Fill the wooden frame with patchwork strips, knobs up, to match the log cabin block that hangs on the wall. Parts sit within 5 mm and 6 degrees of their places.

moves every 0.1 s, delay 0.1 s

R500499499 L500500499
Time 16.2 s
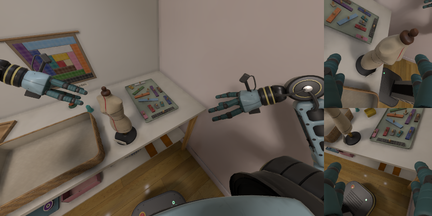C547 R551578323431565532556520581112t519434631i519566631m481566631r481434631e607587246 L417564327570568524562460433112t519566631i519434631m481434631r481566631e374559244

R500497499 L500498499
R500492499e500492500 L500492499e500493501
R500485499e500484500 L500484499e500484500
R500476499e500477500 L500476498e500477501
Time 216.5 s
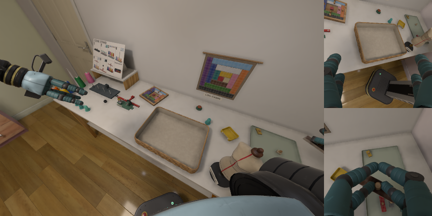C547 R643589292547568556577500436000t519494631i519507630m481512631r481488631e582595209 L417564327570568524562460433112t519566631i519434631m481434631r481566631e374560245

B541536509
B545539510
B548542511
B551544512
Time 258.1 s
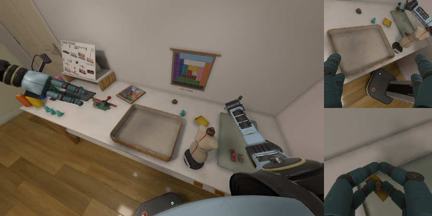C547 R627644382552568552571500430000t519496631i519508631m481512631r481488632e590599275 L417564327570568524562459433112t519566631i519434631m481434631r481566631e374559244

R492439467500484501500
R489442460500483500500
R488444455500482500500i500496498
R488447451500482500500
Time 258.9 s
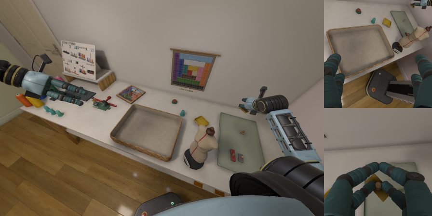C547 R619608354527568568593500462000t519495631i519508630m481512631r481488632e602593241 L417564327570568524562459433112t519566631i519434631m481434631r481566631e374559244

R488455444500483500500e493498459
R488456446500484500500
R488458449500485500500
R490461455499487500500
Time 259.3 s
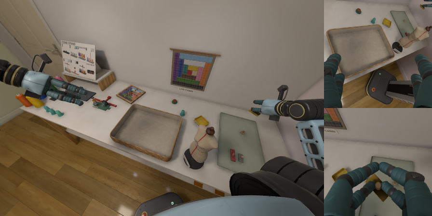C547 R614593336514568572598500481000t519495631i519508631m481512631r481488632e599593229 L417564327570568524562459433112t519566631i519434631m481434631r481566631e374559245

R491466463499489500500
R495477476
R498489487
hold
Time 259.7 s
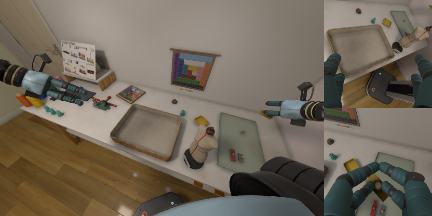C547 R611583325506568573600499493000t519495631i519508631m481512631r481488632e598593226 L417564327570568524562459433112t519566631i519434631m481434631r481566631e374559245

hold
hold
hold
B501501500
R500499499 B504505500
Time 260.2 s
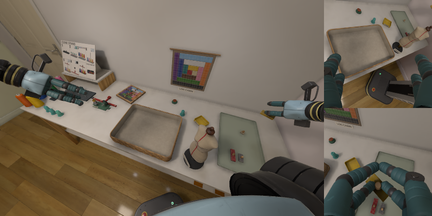C547 R611582324505568573600500493000t519495631i519508631m481512631r481488632e598593226 L417564327570568524562460433112t519566631i519434631m481434631r481566631e374559245

B509511501
B514517502
B518522502
B522527502
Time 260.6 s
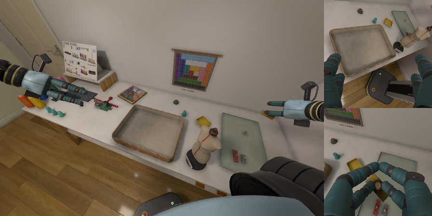C547 R611582325505568573600500493000t519495631i519508631m481512631r481488632e595593227 L416564327569568524562460433112t519566631i519434631m481434631r481566631e372559246

B527532502
B530536503
B533540503
B536544503
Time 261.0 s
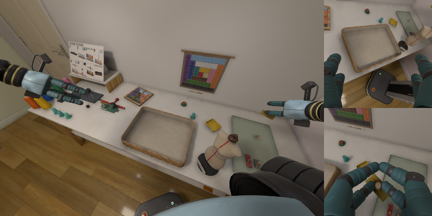C547 R611582325505568573600500493000t519495631i519508631m481512631r481488632e595593227 L417564327570568524562460433112t519566631i519434631m481434631r481566631e371559246

B539547504
B541550504
B543552504
B544553504
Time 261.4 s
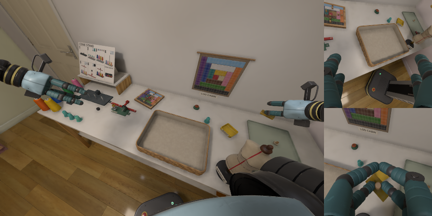C547 R611582325505568573600500493000t519495631i519508631m481512631r481488632e594593228 L417564327570568524562460433112t519566631i519434631m481434631r481566631e371559246

B545554505
B546555505
B545555504
B544554504
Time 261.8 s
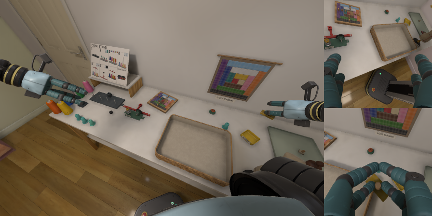C547 R611582324505568573600500493000t519495631i519508631m481512631r481488632e594593227 L417564327570568524562460433112t519566631i519434631m481434631r481566631e371559246

B543553504
B542551504
B540548504
B537545504
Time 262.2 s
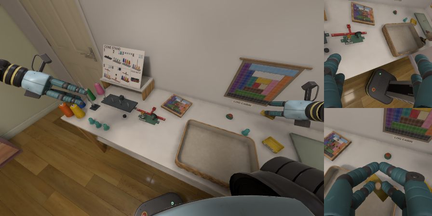C547 R611582324506568573600500493000t519495631i519508631m481512631r481488632e595593227 L417564327570568524562459433112t519566631i519434631m481434631r481566631e372559246

B534541503
B531537503
B528533503
B524529502
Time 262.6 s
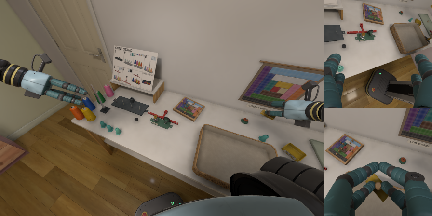C547 R612582324506568573600500493000t519495631i519508631m481512631r481488632e597593226 L417564327570568524562459433112t519566631i519434631m481434631r481566631e373559245

B520524501
B515518501
B511513501
B506507501
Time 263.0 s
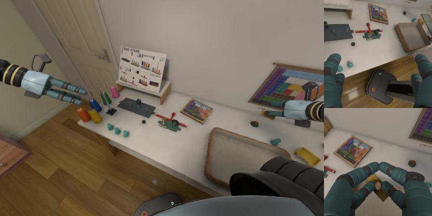C547 R612582324506568573600500493000t519495631i519508631m481512631r481488632e598593225 L417564327570568524562459433112t519566631i519434631m481434631r481566631e375559244

hold
hold
hold
hold
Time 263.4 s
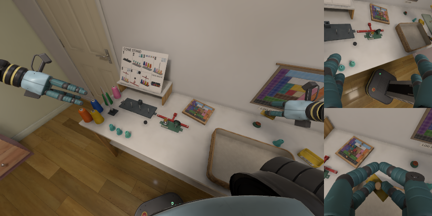C547 R611582324505568573600500493000t519495631i519508631m481512631r481488632e598593226 L417564327570568524562460433112t519566631i519434631m481434631r481566631e374559245

hold
hold
hold
hold
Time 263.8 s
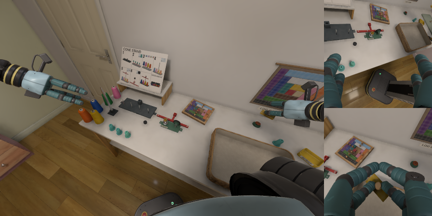C547 R611582324505568573600500493000t519495631i519508631m481512631r481488632e598593226 L417564327570568524562459433112t519566631i519434631m481434631r481566631e375559245

hold
hold
hold
R496506508
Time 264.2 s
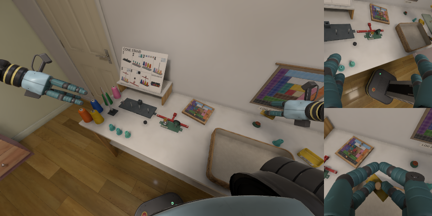C547 R611582324505568573600500493000t519495631i519508631m481512631r481488632e598593226 L417564327570568524562460433112t519566631i519434631m481434631r481566631e374559245

R492514517500499500500
R488523528500498500500
R484528537500497500500
R481533544500497500500
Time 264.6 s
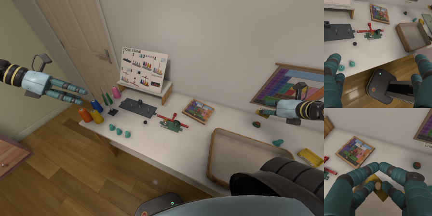C547 R609588331504569573600500494000t519495631i519508631m481512631r481488632e600593229 L417564327570568524562460433112t519566631i519434631m481434631r481566631e374559245

R479536548501497500500e510497525
R478538550501496500500
R478538550501496500500
R478538550500496500500t500501499
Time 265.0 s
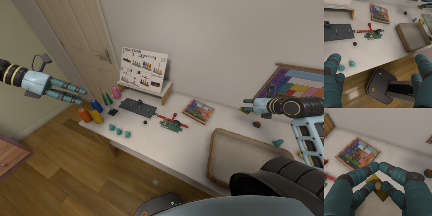C547 R602600348501569573600500498000t519495631i519508631m481512631r481488632e603592239 L417564327570568524562460433112t519566631i519434631m481434631r481566631e374559245

R478538551501496499500
R478538551501496499500e506492543
R478538551501496500500t500502499
R479539550501496500500
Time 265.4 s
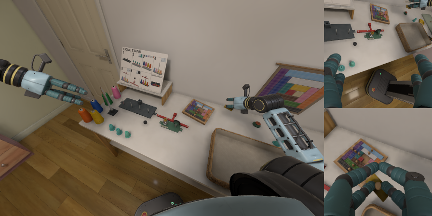C547 R594613366498569573600500503000t519495630i519508631m481512631r481488632e605590253 L417564327570568524562460433112t519566631i519434631m481434631r481566631e374559244

R480539550501496500500
R481539549501496499500
R481540549500496500500
R481541548501496500500
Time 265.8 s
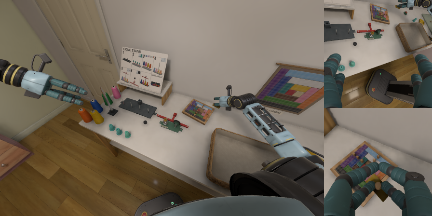C547 R588627383495569573600500507000t519495630i519508631m481512631r481488632e601590269 L417564327570568524562460433112t519566631i519434631m481434631r481566631e374559244

R480542547501496500500
R481543542501496500500
R483543536501496499500
R487540526
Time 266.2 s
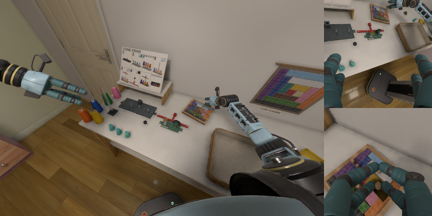C547 R582642399491569572599501512000t519495630i519508631m481512631r481488632e588595284 L417564327570568524562460433112t519566631i519434631m481434631r481566631e374559244

R491537516
R495530507
R497524502500500500500t500503499
R499514500
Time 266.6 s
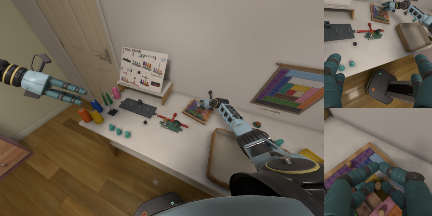C547 R580655405490568572599500514000t519495630i519508631m481512631r481488632e579596291 L417564327570568524562460433112t519566631i519434631m481434631r481566631e374559244

R499506499
hold
hold
hold
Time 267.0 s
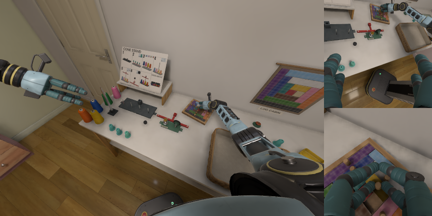C547 R579658405490568572599500513000t519495630i519508631m481512631r481488632e577596292 L417564327570568524562459433112t519566631i519434631m481434631r481566631e374559244

hold
hold
Rt500502499
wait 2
R499500498
R499502497
R499503497
R500504498
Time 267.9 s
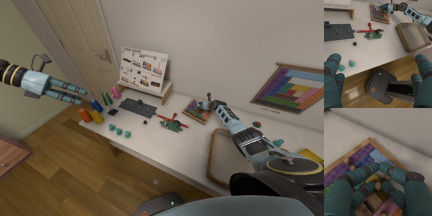C547 R579658405490568572599500513000t519495630i519508631m481512631r481488632e577596292 L417564327570568524562459433112t519566631i519434631m481434631r481566631e374559244

R500504499
R500505499
R500505498
R500505498
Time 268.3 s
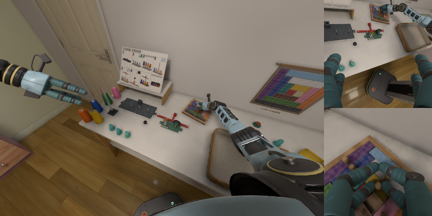C547 R579660405490568572599500513000t519495630i519508631m481512631r481488632e576596293 L417564327570568524562459433112t519566631i519434631m481434631r481566631e374559244

hold
hold
hold
hold
Rt500500499i500498499m500494498r500506498
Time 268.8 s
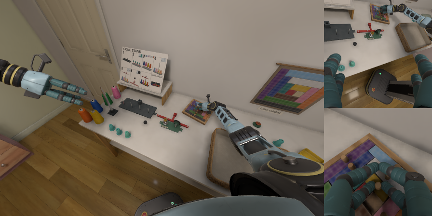C547 R579661405490568572599500513000t519495630i519508631m481512631r481488632e575596294 L417564327570568524562459433112t519566631i519434631m481434631r481566631e374559244

Rt500493501i500505500m500500499r500500499
Rt500486501i500511501m500506500r500494499
Rt500485501i500513501m500508500r500492499
Rm500507500r500492499
Ri500505500r500495500
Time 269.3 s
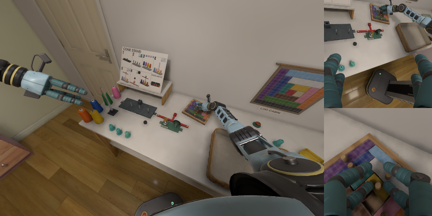C547 R579661405490568572599500513023t519480631i519519631m481519631r481482631e575596294 L417564327570568524562459433112t519566631i519434631m481434631r481566631e374559244

Rt500499500r500498500
hold
Rt500501500i500499500
hold
R500494498
R500487498
R500476497
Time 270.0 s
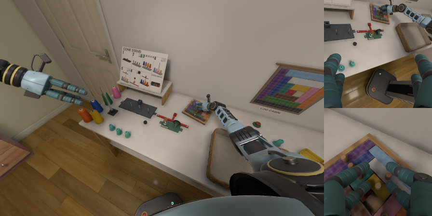C547 R579661405490568572599500513024t519480631i519520631m481521631r481480631e576596293 L417564327570568524562459433112t519566631i519434631m481434631r481566631e374559244

R501465496
R503454493
R505446488501500500500
R507441482e537488477
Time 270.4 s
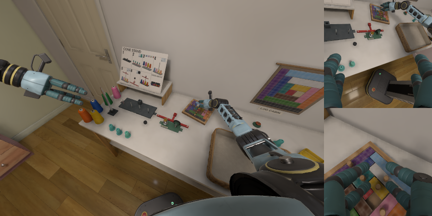C547 R580651404491568572599500513024t519480631i519520631m481521631r481480631e582596289 L417564327570568524562459433112t519566631i519434631m481434631r481566631e374559244

R509439476501500501500
R511440471
R512442466501499501500
R513445463
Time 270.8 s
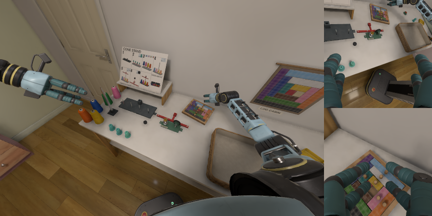C547 R583631397491568573599500513024t519480631i519520631m481521631r481480631e595591280 L417564327570568524562459433112t519566631i519434631m481434631r481566631e374559244

R513447460501499500500
R513450457
R514452454501499500500
R515455452
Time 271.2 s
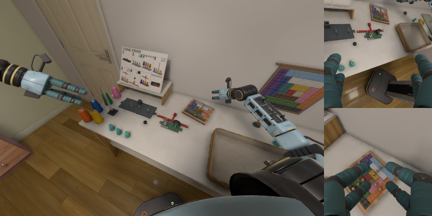C547 R587611382490567574599500513024t519480631i519520631m481521631r481480631e607583264 L417564327570568524562459433112t519566631i519434631m481434631r481566631e374559244

R517457450
R518460447
R519463445501500500500
R519466443
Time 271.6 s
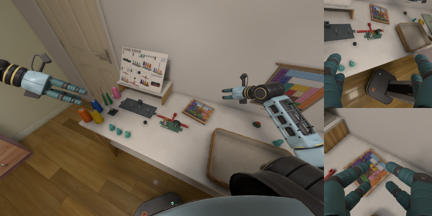C547 R592597365490566575599500514024t519480631i519520631m481521631r481480631e607588251 L417564327570568524562459433112t519566631i519434631m481434631r481566631e374559244

R518469442
R517472442e489511465
R516476442500500501500e488510467
R514480446e487509469
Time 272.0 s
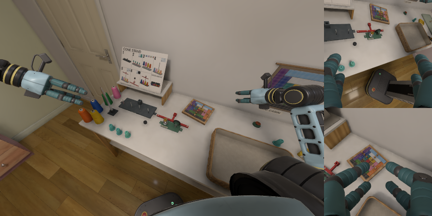C547 R598586346490565575599499514024t519480631i519520631m481521631r481480631e602593239 L417564327570568524562459433112t519566631i519434631m481434631r481566631e374559245

R512484451
R509489463500499500500
R506494478
R503498490
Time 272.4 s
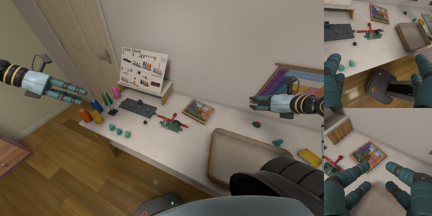C547 R601581331490564576599500514024t519480631i519520631m481521631r481480631e598595232 L417564327570568524562459433112t519566631i519434631m481434631r481566631e374559245

hold
hold
hold
hold
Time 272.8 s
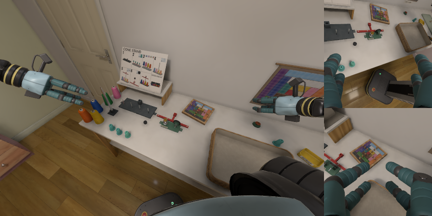C547 R602581330489565575599500514024t519480631i519520631m481521631r481480631e598596232 L417564327570568524562459433112t519566631i519434631m481434631r481566631e374559245

hold
B499499500
B496496500
B492492500
B487486499
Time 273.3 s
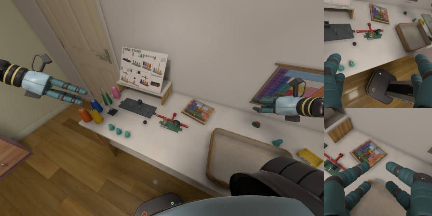C547 R602581330489565575599500514024t519480631i519520631m481521631r481480631e599596231 L417565327570568524562459433112t519566631i519434631m481434631r481566631e375559244

B483481499
B478477499
B474473499
B470469498
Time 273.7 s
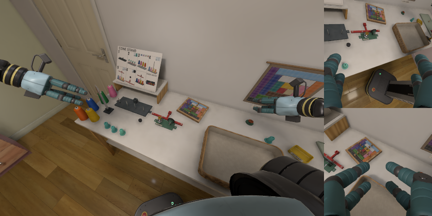C547 R602581330489565575599500514024t519480631i519520631m481521631r481480631e598596231 L417564327570568524562459433112t519566631i519434631m481434631r481566631e375559244

B467466498
B464462498
B461459498
B458456497
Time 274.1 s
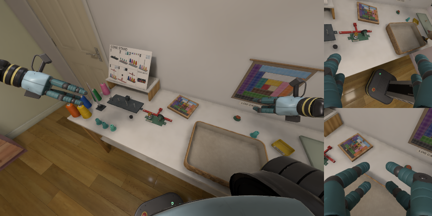C547 R602581330489565575599500514024t519480631i519520631m481521631r481480631e599596231 L417564327570568524562459433112t519566631i519434631m481434631r481566631e375559244

B456454497
B455452498
B453450498
B451449497
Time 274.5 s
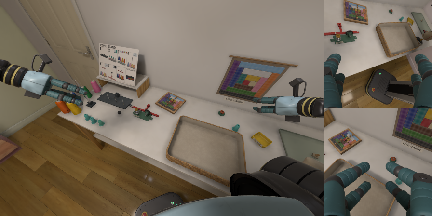C547 R602581330489565575599500514024t519480631i519520631m481521631r481480631e595596233 L417564327570568524562459433112t519566631i519434631m481434631r481566631e371559246

B450448497
B450448497
B451448497
B451448497
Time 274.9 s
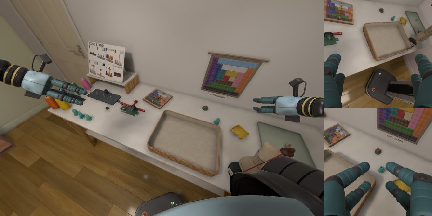C547 R602581330489565576599500514024t519480631i519520631m481521631r481480631e598596232 L417564327570568524562460433112t519566631i519434631m481434631r481566631e374559245

B452449497
B453451498
B455453498
B457455498
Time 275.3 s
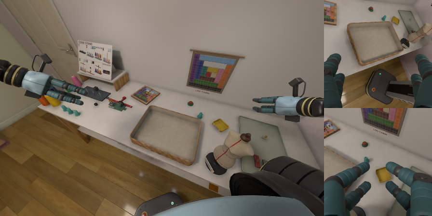C547 R602581330489565575599500515024t519480631i519520631m481521631r481480631e594596233 L417564327570568524562460433112t519566631i519434631m481434631r481566631e371559246

B459457497
B462460498
B466464498
B469467498
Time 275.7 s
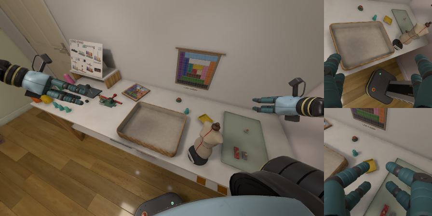C547 R602581330489565575599500515024t519480631i519520631m481521631r481480631e597596232 L417564327570568524562460433112t519566631i519434631m481434631r481566631e374560245

B472471498
B476475499
B480479499
B485483499
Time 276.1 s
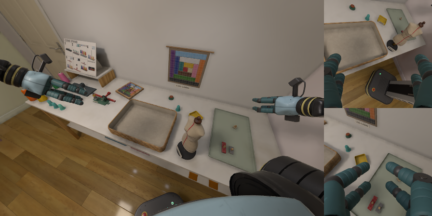C547 R602581330489565576599500515024t519480631i519520631m481521631r481480631e597596232 L417564327570568524562460433112t519566631i519434631m481434631r481566631e374560245

B489488499
B493493500
hold
hold
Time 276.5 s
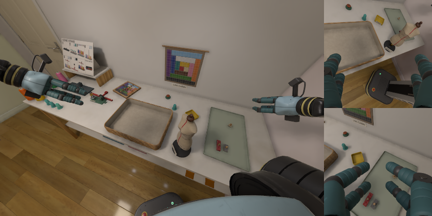C547 R602581330489565575599500515024t519480631i519520631m481521631r481480631e597596232 L417564327570568524562460433112t519566631i519434631m481434631r481566631e374560245

hold
hold
hold
R502499500
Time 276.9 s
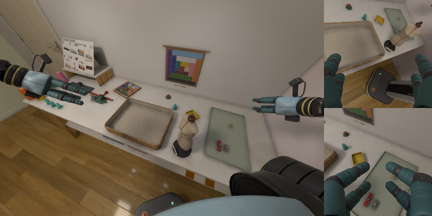C547 R602581330489565575599500514024t519480631i519520631m481521631r481480631e598596231 L417564327570568524562459433112t519566631i519434631m481434631r481566631e375559244

R506495508
R512490519500499500500
R520485531501497500500
R527484540501496500500
